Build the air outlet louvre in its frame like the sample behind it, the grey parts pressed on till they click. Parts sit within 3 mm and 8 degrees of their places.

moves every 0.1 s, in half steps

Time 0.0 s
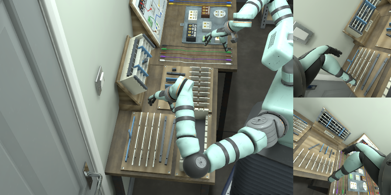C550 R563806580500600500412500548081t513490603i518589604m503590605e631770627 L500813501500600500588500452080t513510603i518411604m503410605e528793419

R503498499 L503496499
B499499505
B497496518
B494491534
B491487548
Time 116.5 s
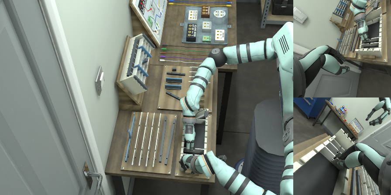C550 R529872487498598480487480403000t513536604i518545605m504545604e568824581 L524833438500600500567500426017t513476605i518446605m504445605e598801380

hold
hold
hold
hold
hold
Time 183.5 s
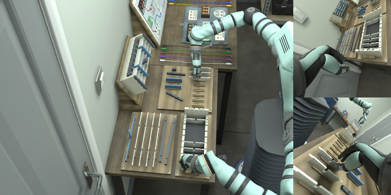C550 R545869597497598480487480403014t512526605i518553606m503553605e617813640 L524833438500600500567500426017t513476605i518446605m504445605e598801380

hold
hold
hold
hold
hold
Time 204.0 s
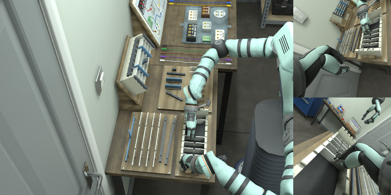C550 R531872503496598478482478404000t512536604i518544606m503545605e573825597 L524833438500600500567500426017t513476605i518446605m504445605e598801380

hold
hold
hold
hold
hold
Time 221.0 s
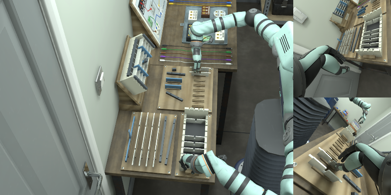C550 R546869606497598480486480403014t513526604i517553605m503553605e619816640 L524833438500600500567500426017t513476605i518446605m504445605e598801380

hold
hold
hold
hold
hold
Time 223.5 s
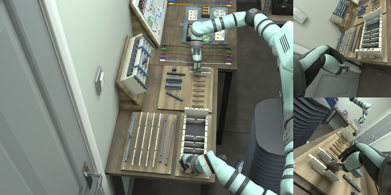C550 R546869606497598480486480403014t513526604i517553605m503553605e619816640 L524833438500600500567500426017t513476605i518446605m504445605e598801380

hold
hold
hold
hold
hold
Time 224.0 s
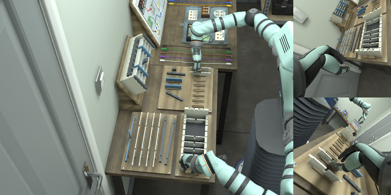C550 R546869606497598480486480403014t513526604i517553605m503553605e619816640 L524833438500600500567500426017t513476605i518446605m504445605e598801380

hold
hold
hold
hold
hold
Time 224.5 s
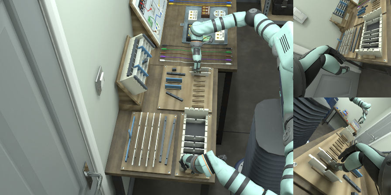C550 R546869606497598480486480403014t513526604i517553605m503553605e619816640 L524833438500600500567500426017t513476605i518446605m504445605e598801380

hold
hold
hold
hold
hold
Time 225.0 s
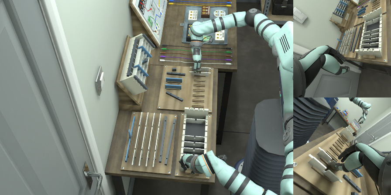C550 R546869606497598480486480403014t513526604i517553605m503553605e619816640 L524833438500600500567500426017t513476605i518446605m504445605e598801380

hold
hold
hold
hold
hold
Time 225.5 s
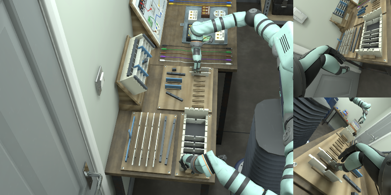C550 R546869606497598480486480403014t513526604i517553605m503553605e619816640 L524833438500600500567500426017t513476605i518446605m504445605e598801380

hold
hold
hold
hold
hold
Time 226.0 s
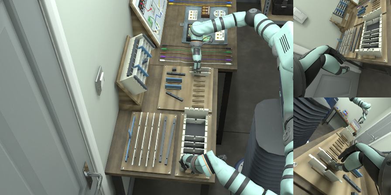C550 R546869606497598480486480403014t513526604i517553605m503553605e619816640 L524833438500600500567500426017t513476605i518446605m504445605e598801380

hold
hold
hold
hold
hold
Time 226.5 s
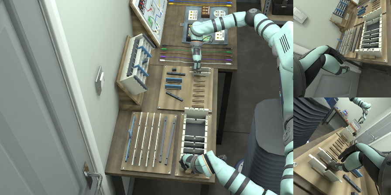C550 R546869606497598480486480403014t513526604i517553605m503553605e619816640 L524833438500600500567500426017t513476605i518446605m504445605e598801380

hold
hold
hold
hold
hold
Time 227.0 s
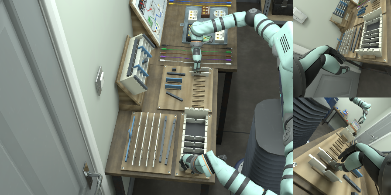C550 R546869606497598480486480403014t513526604i517553605m503553605e619816640 L524833438500600500567500426017t513476605i518446605m504445605e598801380

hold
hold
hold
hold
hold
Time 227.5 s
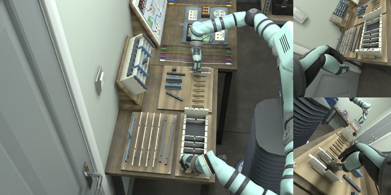C550 R546869606497598480486480403014t513526604i517553605m503553605e619816640 L524833438500600500567500426017t513476605i518446605m504445605e598801380

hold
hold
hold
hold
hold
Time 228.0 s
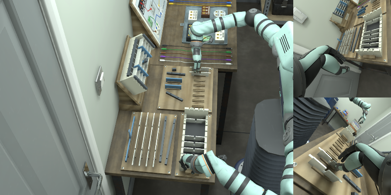C550 R546869606497598480486480403014t513526604i517553605m503553605e619816640 L524833438500600500567500426017t513476605i518446605m504445605e598801380

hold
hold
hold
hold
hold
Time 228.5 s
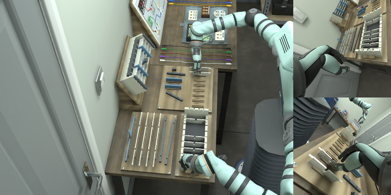C550 R546869606497598480486480403014t513526604i517553605m503553605e619816640 L524833438500600500567500426017t513476605i518446605m504445605e598801380

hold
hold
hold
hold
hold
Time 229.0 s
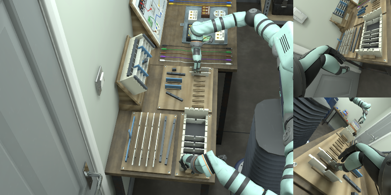C550 R546869606497598480486480403014t513526604i517553605m503553605e619816640 L524833438500600500567500426017t513476605i518446605m504445605e598801380

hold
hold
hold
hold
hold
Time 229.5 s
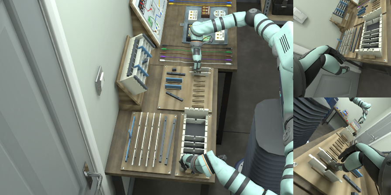C550 R546869606497598480486480403014t513526604i517553605m503553605e619816640 L524833438500600500567500426017t513476605i518446605m504445605e598801380

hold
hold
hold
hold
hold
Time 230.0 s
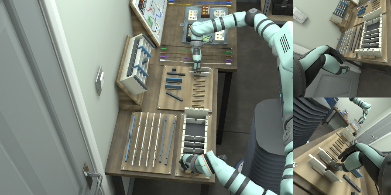C550 R546869606497598480486480403014t513526604i517553605m503553605e619816640 L524833438500600500567500426017t513476605i518446605m504445605e598801380

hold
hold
R503506499t500504500i500496500m500496500
R503516499t500505500i500495500m500495500
R502516501t500505500i500495500m500494500
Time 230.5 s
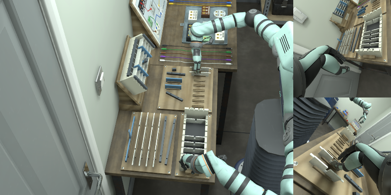C550 R547871605497598480486480403009t513529605i517551605m503550606e619817640 L524833438500600500567500426017t513476605i518446605m504445605e598801380

R500512500t500505500i500495500m500494500
R503506499t500505500i500495500m500494500
R503500499t500505500i500494500m500495500
Rt501507497i500495498m501497498
Rt503524488i499485492m501491494
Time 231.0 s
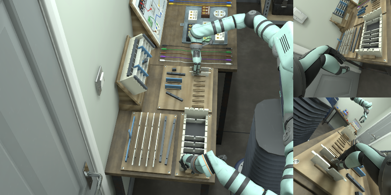C550 R546873605497598480486480403000t513533605i518545606m503545606e619818640 L524833438500600500567500426017t513476605i518446605m504445605e598801380

Rt506537476i498477485m501486491
Rt507539472i498474483m501485491
Rt506539472m501484490
R503492499
R503472499
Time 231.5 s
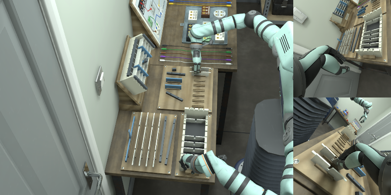C550 R547872605497598480486480403000t513535604i518544605m504544605e619818640 L524833438500600500567500426017t513476605i518446605m504445605e598801380

R503448499
R501422498
R500404491
R499410468
R495430439499500502500
